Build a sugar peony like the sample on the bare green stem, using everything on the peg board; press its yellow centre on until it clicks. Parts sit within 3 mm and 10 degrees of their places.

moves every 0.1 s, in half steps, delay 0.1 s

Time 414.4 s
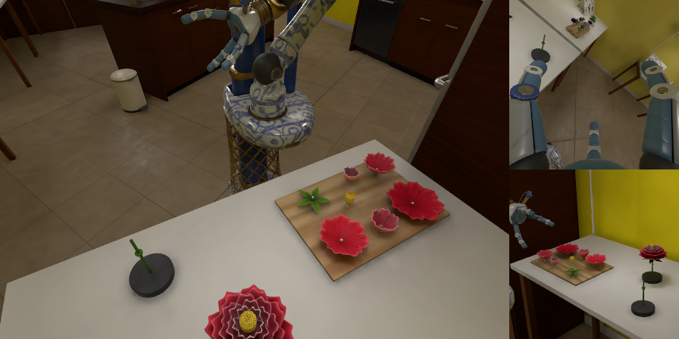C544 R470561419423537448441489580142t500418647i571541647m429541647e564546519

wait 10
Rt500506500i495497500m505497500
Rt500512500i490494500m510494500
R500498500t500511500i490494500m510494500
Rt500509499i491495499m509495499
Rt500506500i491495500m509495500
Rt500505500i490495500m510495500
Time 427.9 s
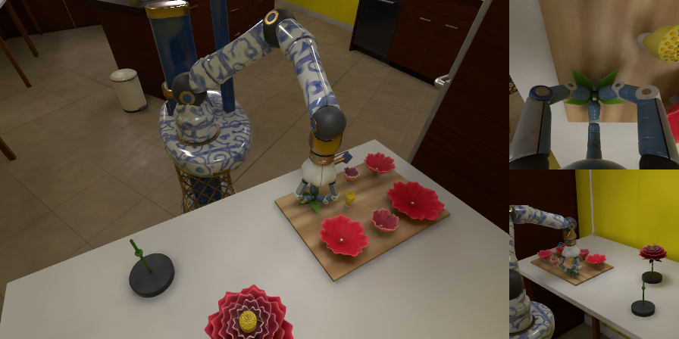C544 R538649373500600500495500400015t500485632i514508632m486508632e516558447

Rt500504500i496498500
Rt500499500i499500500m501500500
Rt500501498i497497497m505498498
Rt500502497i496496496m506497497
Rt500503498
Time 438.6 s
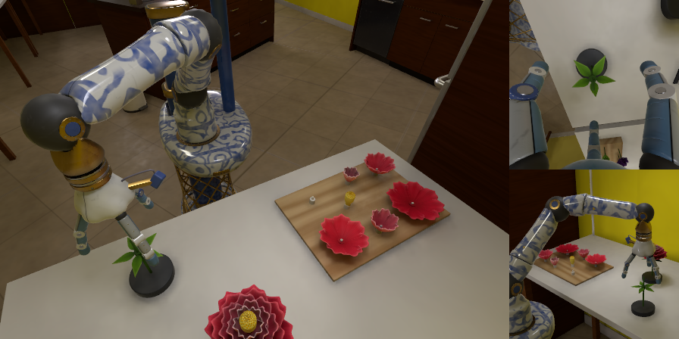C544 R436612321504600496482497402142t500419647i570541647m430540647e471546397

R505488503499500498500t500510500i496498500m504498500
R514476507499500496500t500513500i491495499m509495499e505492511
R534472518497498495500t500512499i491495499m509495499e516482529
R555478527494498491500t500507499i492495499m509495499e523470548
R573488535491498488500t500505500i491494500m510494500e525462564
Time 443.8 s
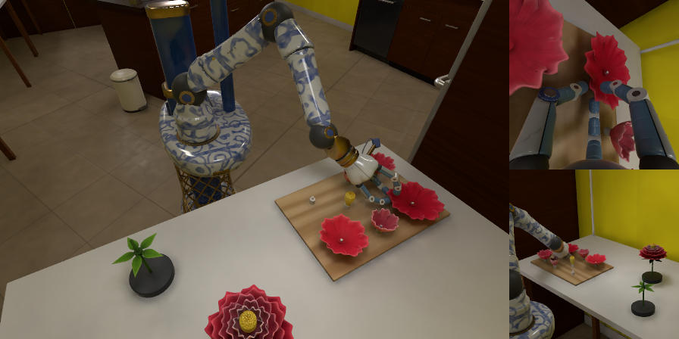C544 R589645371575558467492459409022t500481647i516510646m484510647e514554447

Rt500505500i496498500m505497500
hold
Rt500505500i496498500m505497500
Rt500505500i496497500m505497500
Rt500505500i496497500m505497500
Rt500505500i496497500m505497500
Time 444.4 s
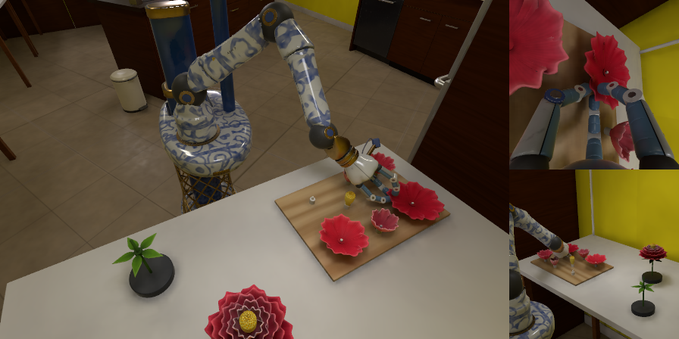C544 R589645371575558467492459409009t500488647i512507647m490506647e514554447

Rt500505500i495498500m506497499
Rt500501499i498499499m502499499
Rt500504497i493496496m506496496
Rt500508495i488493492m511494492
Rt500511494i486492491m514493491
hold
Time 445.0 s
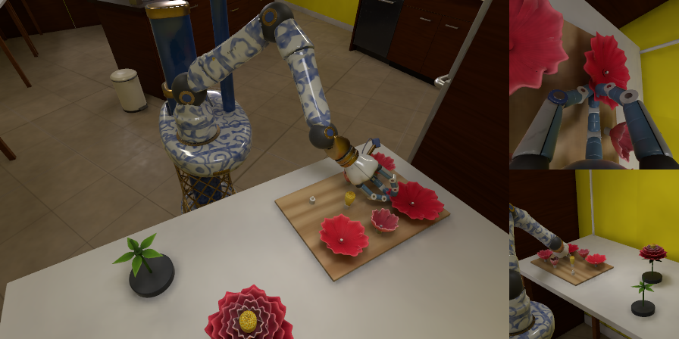C544 R589645371575558467492459409001t500491646i509505646m494503646e514554447

R500498500t500509495
R500496500
R501490498m512494492
R503482497
R502470499
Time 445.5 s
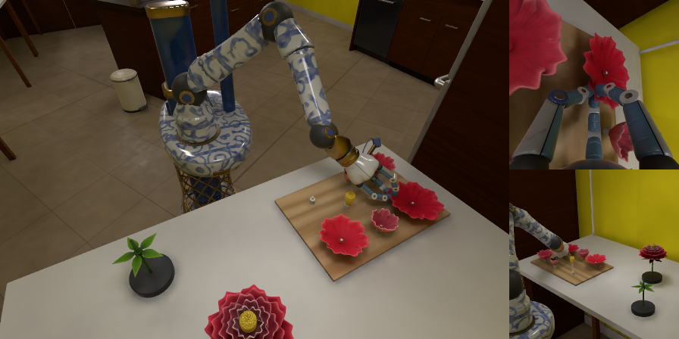C544 R590644371575558467492459409000t500492646i509505646m494503646e513554447

R500458500m512493492
R498452501
R500458500
R499472498
R500486500
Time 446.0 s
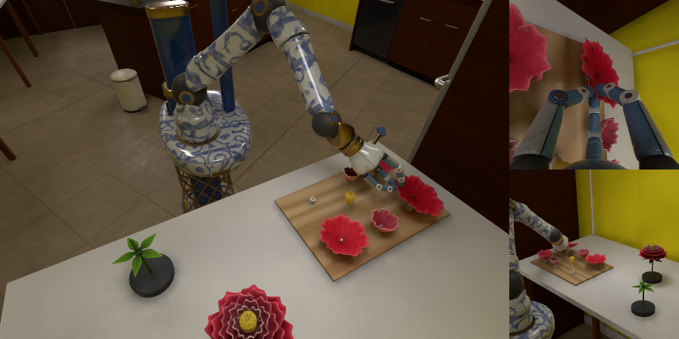C544 R590634371575558467492459409000t500493645i509505646m495503646e508548447

R500494500
hold
hold
R494486500
R483472496500502500500
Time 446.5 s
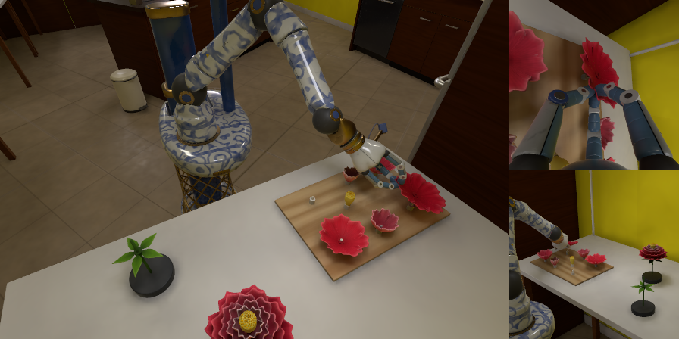C544 R590632371575558467492459409000t500493645i509505646m495503646e507546446

R461462492
R441460486501504502500
R418460480503506505500
R405460477504508507500
R398464475505508511500
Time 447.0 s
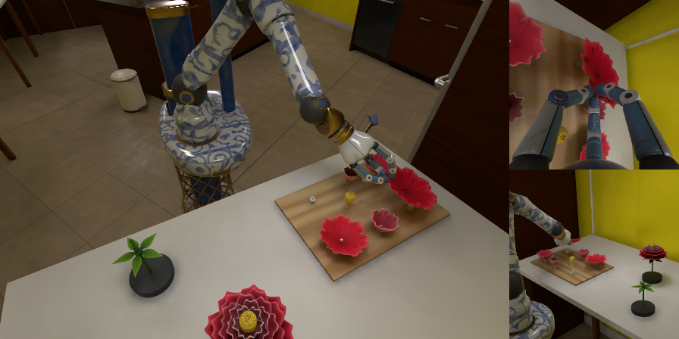C544 R578623368573559465490459409000t500493645i509505646m495503646e496537446

R396468475506508515500e426458492
R396470473506510517500
R396472475506510517500
R396476473506512517500
R394478472506512515500
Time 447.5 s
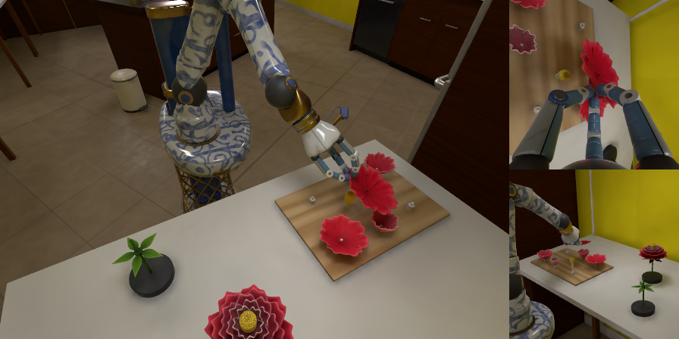C544 R551614362562569463487462408000t500493645i509505646m495503646e477526444

R394478474505510513500
R394480474504510514500
R394482474503510510500
R394484474499510504500
R392486472496508501500
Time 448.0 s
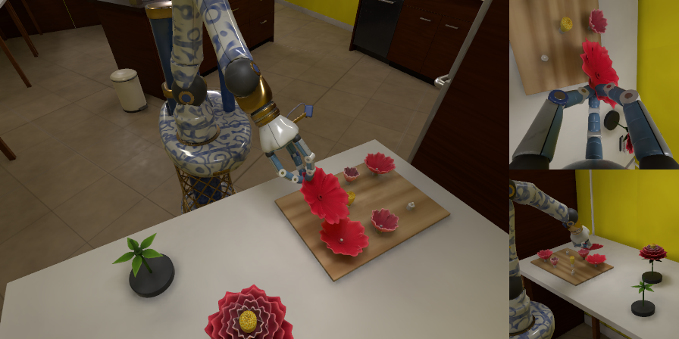C544 R522609355551576460483463409000t500493645i509505646m495503646e460521445

R394486474495508497500
R394486474494506491500e402502498
R394488474491504488500e389508496
R392490474488504485500e377518495
R394490474487504483500e369530499
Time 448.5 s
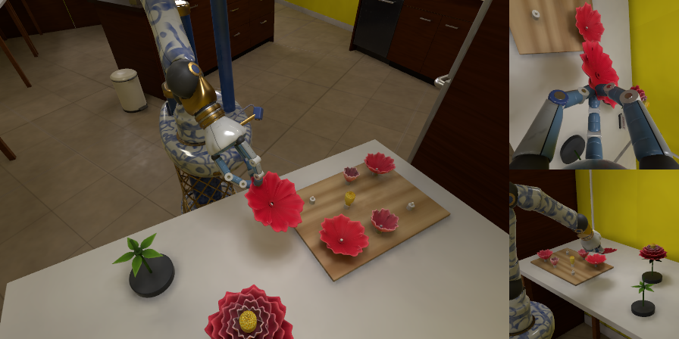C544 R493604349553570453475459412000t500493645i509505646m495503646e434521444

R395492476488504478500e362546503
R395494476488502476500
R394496474486502477500
R394496474486502477500
R394498474488502476500
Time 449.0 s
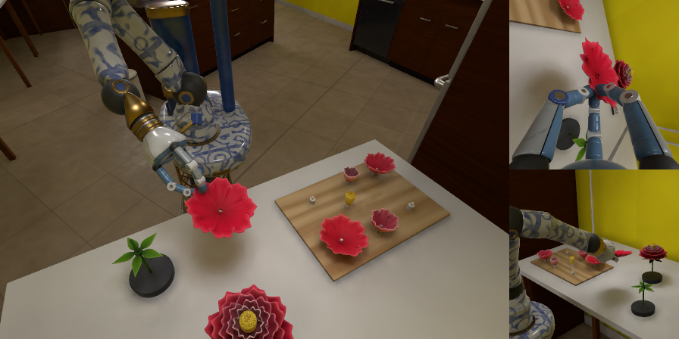C544 R465602342564552443464455418000t500493645i509505646m495503646e398534445

R392500472490502478500
R394504472491504482500
R398508473492504486500
R407512477495502489500
R423518481496502493500
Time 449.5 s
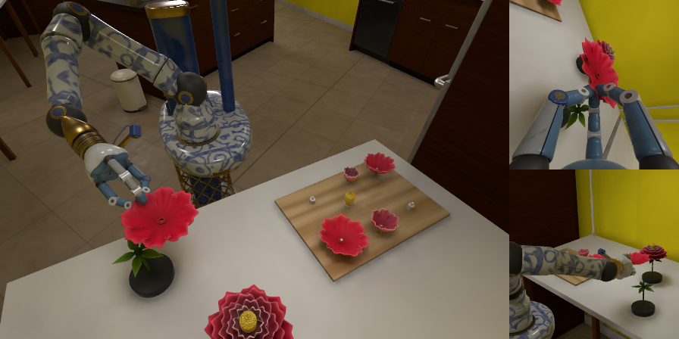C544 R436602335570534437454454424000t500493645i509505646m495503646e378552448

R449522486e486522493
R466522490
R484520496
R496518499
R500514500
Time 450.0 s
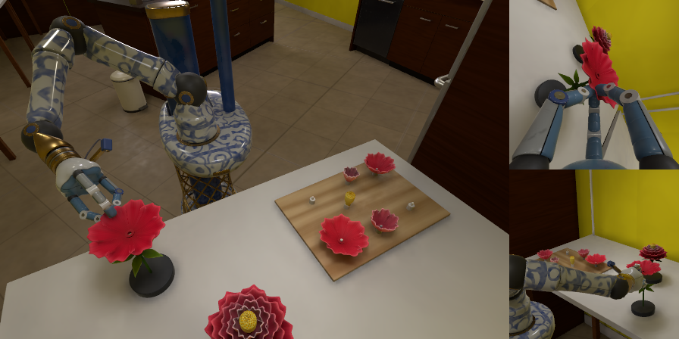C544 R423607332571531436452454425000t500493645i509505646m495503646e374559447

R500510500
R500504500
hold
hold
R498500501
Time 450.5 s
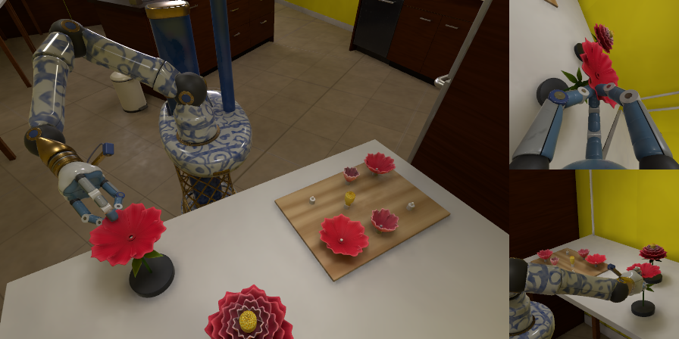C544 R423609332571531436452454425000t500493645i509505646m495503646e373560446

R494502500499500498500
R490504501501500496500
R492506500501500496500
R498508501
R500510500
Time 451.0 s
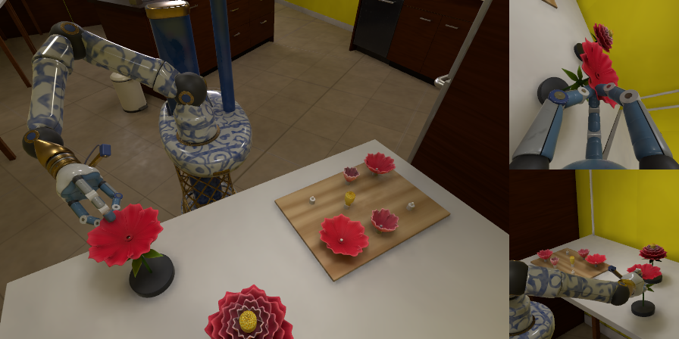C544 R421610332571529436451455425000t500493645i509505646m495503646e372562446

R500510500
R500510500
R500510500
R500510500
R500510500
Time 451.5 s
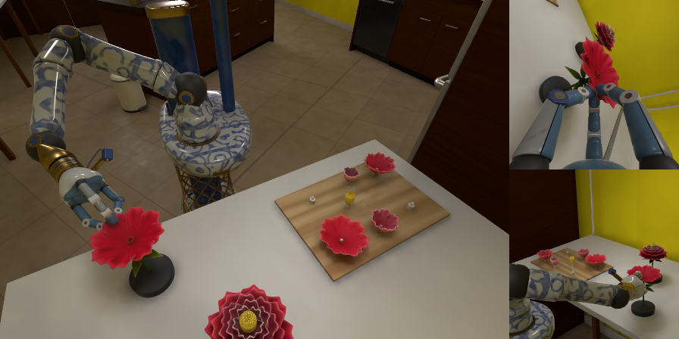C544 R421613332571529436451455425000t500493645i509505646m495503646e371564446

hold
R500502500
hold
hold
R500510500
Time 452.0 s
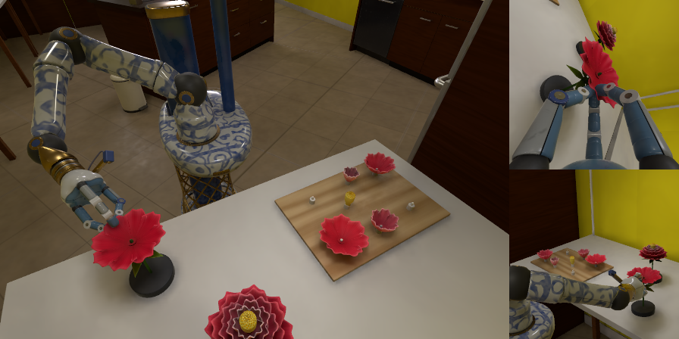C544 R421614332571529436451455425000t500493645i509505646m495503646e370565446

R502522501
R501528502
R500528500
R500522500
R500514500
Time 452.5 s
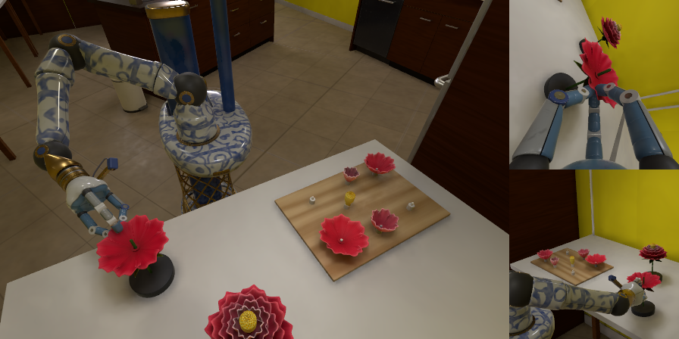C544 R421620332571529436451455425000t500493645i509505646m495503646e369569445

Rt500504497i492495495m507496495
R500502500t500496500i500500499m498501499
Rt500491501i505503500m491505501
Rt500491501i506504500
Ri506504501m492505502
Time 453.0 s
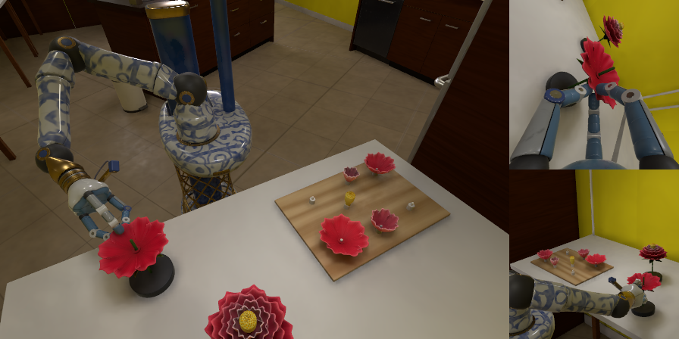C544 R421622332571529436451455425009t500487646i511506646m490505646e368570444

Ri503502501m496502501
Rm499501500
hold
Rt500501501i499500500
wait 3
R490492509
R482482519
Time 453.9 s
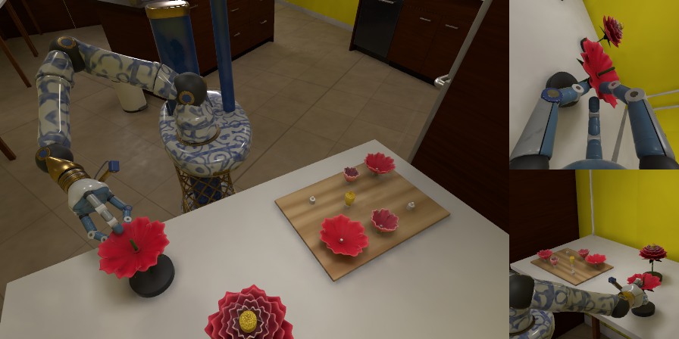C544 R421622332571529436451455425018t500483647i515509647m486508646e368570444

R487470530501502502500
R503460536503502505500t500498499i502501500m498501500
R542458533509502512500
R580464521513504519500e563404504
R600472509519506524500t500499500
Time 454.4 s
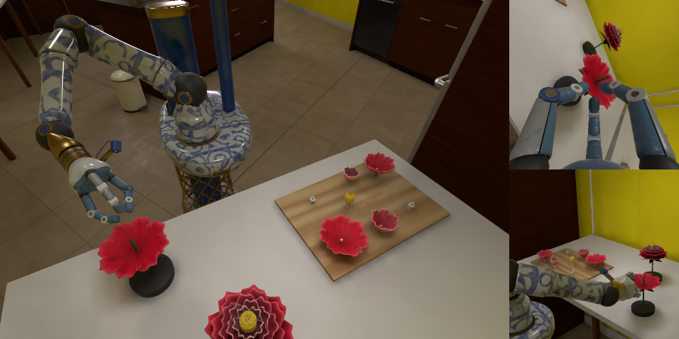C544 R424613340568537436452456424021t500482646i516510647m484509646e373559452

R600480503520508528500
R598486502520508530500
R597490500522508529500
R601494501522508527500
R604496502519506524500
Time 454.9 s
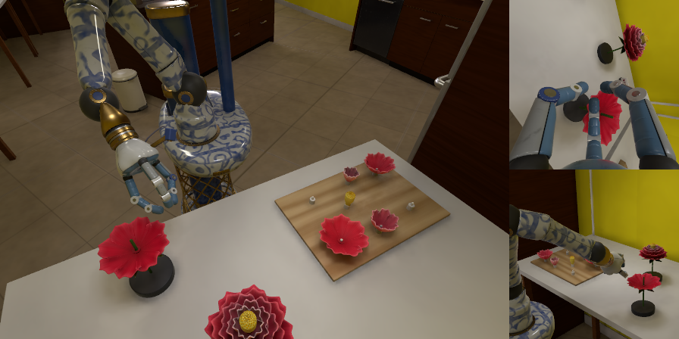C544 R451610340550564442458460419022t500481646i517510647m484509647e403531446

R605500508514506521500
R602504511510504516500
R602510517507502511500
R602514519
R601518523499500498500
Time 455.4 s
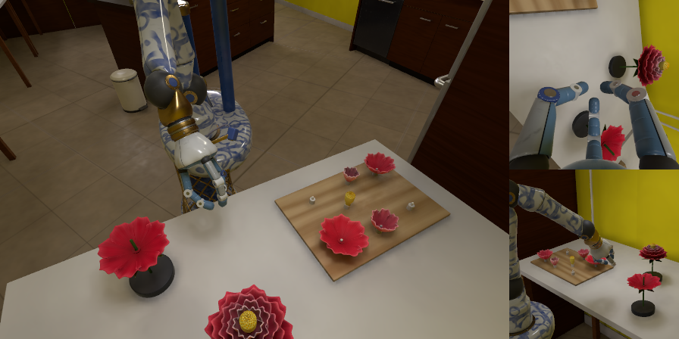C544 R479612343537577448460463416022t500481646i517510647m484509647e440520443

R598522526496498493500
R597526531493498489500
R599528530491496488500
R599532530490496486500
R596538529490496486500
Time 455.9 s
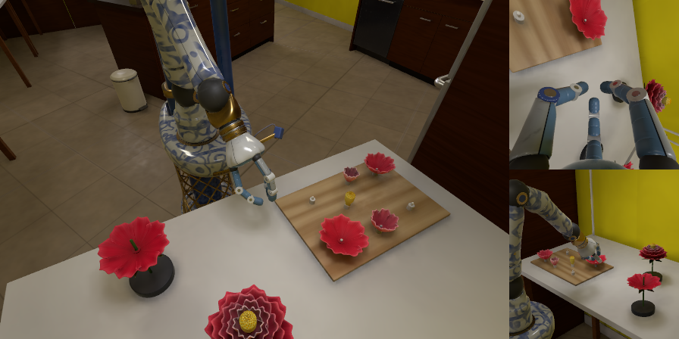C544 R506618350544571445458461418022t500481646i517510647m484509647e440521436

R593542525493496487500
R592548521493496489500
R579548508
R564546498e523554405
R543538491e510554419
